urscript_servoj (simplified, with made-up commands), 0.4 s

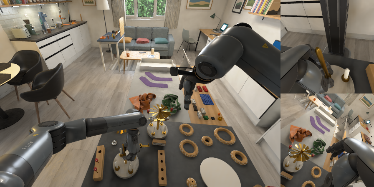R joints 66 57 -36 110 -121 96 -126, 538 -90 484, 0 0 -100, 100 0 0, 96, tips 17 -13 122, 29 106 123, 6 107 125, -18 107 121. L joints 51 37 -70 83 92 -94 -77, 443 154 118, -13 43 -89, 75 63 20, 8, tips 16 -33 123, 24 -55 124, 6 -60 124, -14 -42 57. Torso joints 844. Base. Camera 135 16 792, 78 14 -62, 17 -98 0
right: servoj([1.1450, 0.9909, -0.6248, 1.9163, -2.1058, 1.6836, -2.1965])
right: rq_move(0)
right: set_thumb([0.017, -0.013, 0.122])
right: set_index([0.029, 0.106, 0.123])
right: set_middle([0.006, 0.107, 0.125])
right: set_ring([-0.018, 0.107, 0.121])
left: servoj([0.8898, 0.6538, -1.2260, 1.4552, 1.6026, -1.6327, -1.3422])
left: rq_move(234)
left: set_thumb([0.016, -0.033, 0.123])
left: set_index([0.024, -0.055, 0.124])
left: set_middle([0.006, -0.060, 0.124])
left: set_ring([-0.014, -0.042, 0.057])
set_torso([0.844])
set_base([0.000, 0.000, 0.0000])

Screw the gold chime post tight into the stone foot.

right: servoj([1.1448, 0.9918, -0.6232, 1.9152, -2.1040, 1.6831, -2.1978])
left: servoj([0.9921, 0.6121, -1.4720, 1.6364, 1.3636, -1.7568, -1.8338])
left: rq_move(255)
left: set_thumb([0.022, -0.065, 0.108])
left: set_index([0.023, -0.040, 0.117])
left: set_middle([0.006, -0.043, 0.116])
left: set_ring([-0.013, -0.042, 0.057])
set_base([0.000, 0.000, 0.0002])
